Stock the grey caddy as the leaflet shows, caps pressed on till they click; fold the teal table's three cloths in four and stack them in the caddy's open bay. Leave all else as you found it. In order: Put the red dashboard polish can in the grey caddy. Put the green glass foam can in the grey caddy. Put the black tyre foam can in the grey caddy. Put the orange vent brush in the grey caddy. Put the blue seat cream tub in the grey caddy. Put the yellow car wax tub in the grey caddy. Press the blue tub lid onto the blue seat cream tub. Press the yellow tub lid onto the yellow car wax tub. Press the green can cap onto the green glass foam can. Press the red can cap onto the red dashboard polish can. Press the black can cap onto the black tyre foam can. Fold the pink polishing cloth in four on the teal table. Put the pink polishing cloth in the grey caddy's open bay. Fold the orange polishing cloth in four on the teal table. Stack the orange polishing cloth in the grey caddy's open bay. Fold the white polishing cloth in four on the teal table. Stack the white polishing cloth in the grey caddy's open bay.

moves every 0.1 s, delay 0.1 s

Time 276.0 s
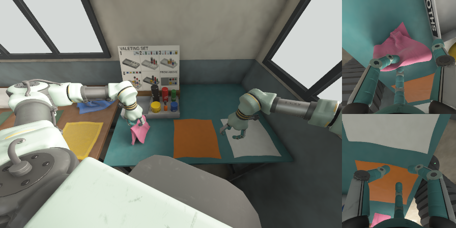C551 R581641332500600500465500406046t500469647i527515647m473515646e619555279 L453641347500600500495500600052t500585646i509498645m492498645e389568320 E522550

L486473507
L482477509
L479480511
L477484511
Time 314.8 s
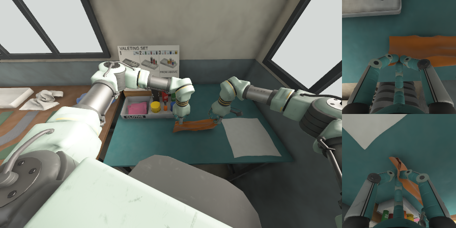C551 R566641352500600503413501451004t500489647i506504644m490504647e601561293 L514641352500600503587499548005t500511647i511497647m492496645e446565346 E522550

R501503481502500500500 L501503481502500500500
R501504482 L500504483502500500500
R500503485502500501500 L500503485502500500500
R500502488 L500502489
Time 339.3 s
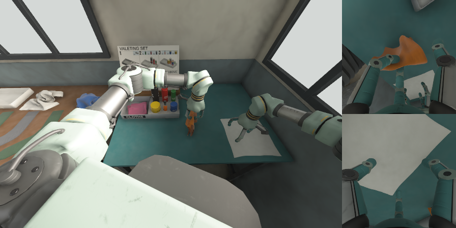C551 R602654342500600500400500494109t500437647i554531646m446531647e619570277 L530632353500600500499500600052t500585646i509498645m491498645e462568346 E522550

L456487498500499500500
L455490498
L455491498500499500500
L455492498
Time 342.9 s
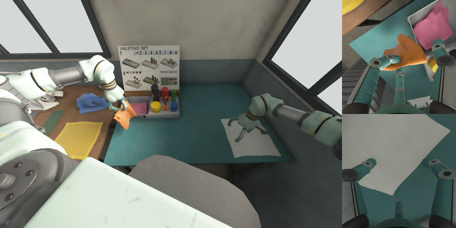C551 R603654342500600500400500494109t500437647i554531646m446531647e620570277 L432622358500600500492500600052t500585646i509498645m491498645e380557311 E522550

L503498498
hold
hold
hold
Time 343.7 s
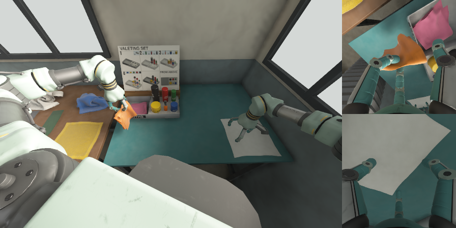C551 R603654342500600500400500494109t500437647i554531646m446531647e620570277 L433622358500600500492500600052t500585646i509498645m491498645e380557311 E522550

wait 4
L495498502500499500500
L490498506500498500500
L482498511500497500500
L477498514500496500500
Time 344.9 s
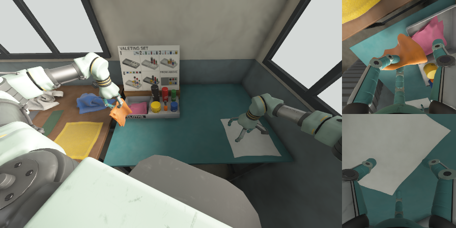C551 R603654342500600500400500494109t500437647i554531646m446531647e620570277 L425622363500600499487501599052t500585646i509498645m491498645e379557310 E522550

L472497518501496500500
L472497517500495500500
L472497518500495500500
L473498519500494500500
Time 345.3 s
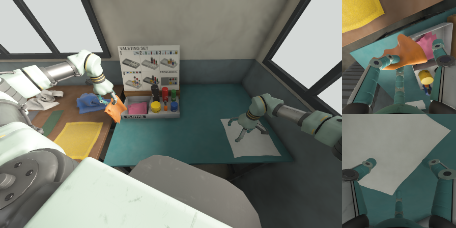C551 R603654342500600500400500494109t500437647i554531646m446531647e620570277 L414621371500600500481500598052t500585646i509498645m491498645e379557309 E522550

L476500522501495500500
L479502524501495501500
L483504527501496501500
L487505529500496501500
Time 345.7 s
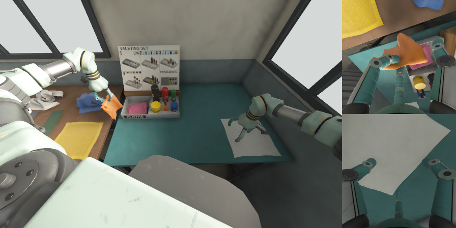C551 R603654342500600500400500494109t500437647i554531646m446531647e620570277 L405622378500600500475501597052t500585646i509498645m491498645e380558311 E522550

L489506529500496500500
L490507529500496500500
L491510528501496500500
L493514525501497501500
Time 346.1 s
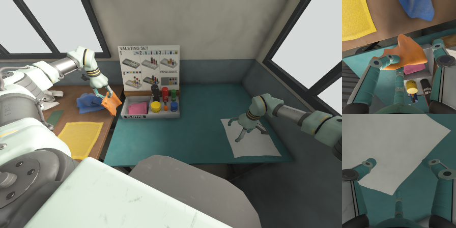C551 R603654342500600500400500494109t500437647i554531646m446531647e620570277 L401624387500600499471501596052t500585646i509499645m491498645e386559318 E522550

L499520519
L506524512
L516521506501499500500
L524515503
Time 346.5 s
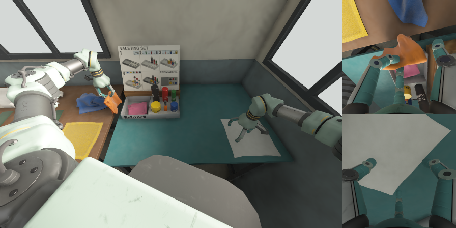C551 R603654342500600500400500494109t500437647i554531646m446531647e620570277 L400630395500600499468501595052t500585646i509499645m491498645e393562325 E522550

L531508501
L534505500
L535502500
L536502500
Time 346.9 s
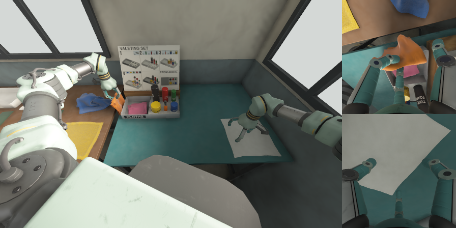C551 R603654342500600500400500494109t500437647i554531646m446531647e620570277 L407635396500600500468500595052t500585646i509499645m491498645e396564327 E522550

L535502500e516500512
L535504500
L534506500
L533508499
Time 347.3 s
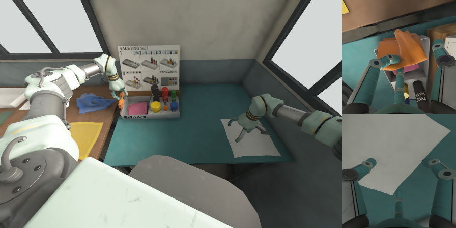C551 R603655342500600500400500494109t500437647i554531646m446531647e620570277 L419637397500600500468500595052t500585646i509499645m491498645e400564329 E522550

L530509499
L526509499500500500500
L520507499
L514505499
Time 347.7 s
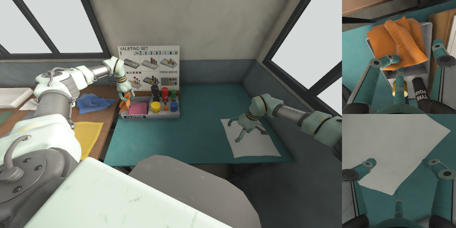C551 R603655342500600500400500494109t500437647i554531646m446531647e619570277 L429640397500600500468500595052t500585646i509499645m491498645e404566332 E522550

L508502499
hold
hold
hold
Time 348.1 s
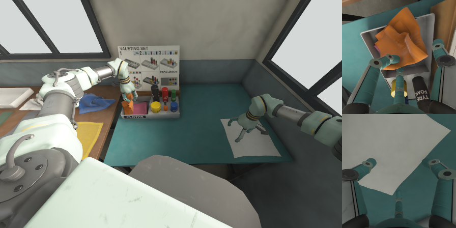C551 R603655342500600500400500494109t500437647i554531646m446531647e619570277 L433642397500600500468500595052t500585646i509499645m491498645e406567333 E522550

hold
hold
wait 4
L504501498
L507504498
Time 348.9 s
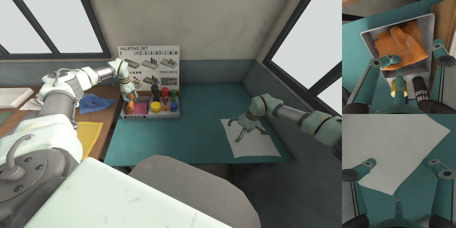C551 R603655342500600500400500494109t500437647i554531646m446531647e619570277 L433642398500600500468500595052t500585646i509499645m491498645e406567333 E522550

L513508498
L516511499
L518514499
L518515499
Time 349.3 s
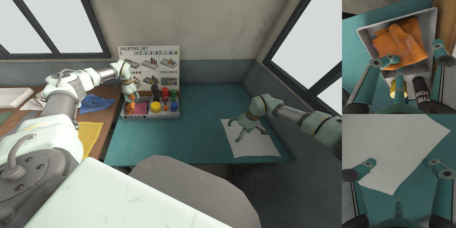C551 R603655342500600500400500494109t500437647i554531646m446531647e619570277 L435644398500600500468500595052t500585646i509499645m491498645e408569334 E522550

L517516499
L517516499
L516517499500501500500
L514517499
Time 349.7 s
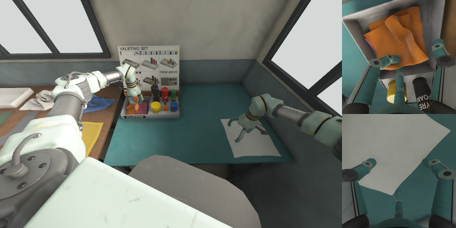C551 R603655342500600500400500494109t500437647i554531646m446531647e619570277 L441650398500600500468500595052t500585646i509499645m491498645e412572336 E522550

L513516499
L511515498500501500500
L509511498
L506507498
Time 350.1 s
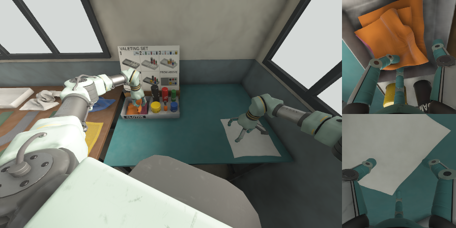C551 R603655342500600500400500494109t500437647i554531646m446531647e619570277 L445655398500600499468500595052t500585646i509499645m491498645e416576337 E522550

L503503498
hold
hold
hold
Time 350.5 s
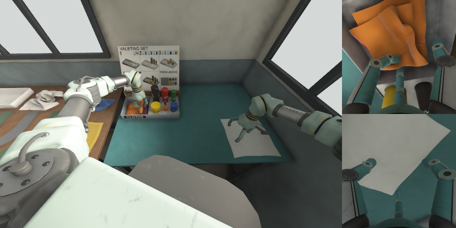C551 R603655342500600500400500494109t500437647i554531646m446531647e619570277 L447658398500600499469500595052t500585646i509499645m491498645e417577337 E522550

Li506493502m493493502
Lm495494500
Lm494494500
Lm492495501
Lm492495501
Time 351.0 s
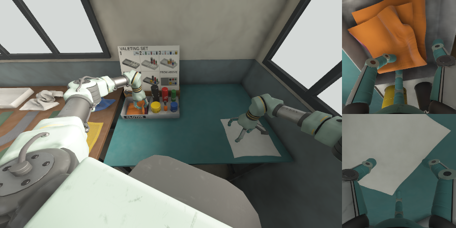C551 R603655342500600500400500494109t500437647i554531646m446531647e619570277 L447658398500600499469500595062t500585646i514492647m486492645e417577337 E522550

hold
hold
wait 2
L501495498
L501491498
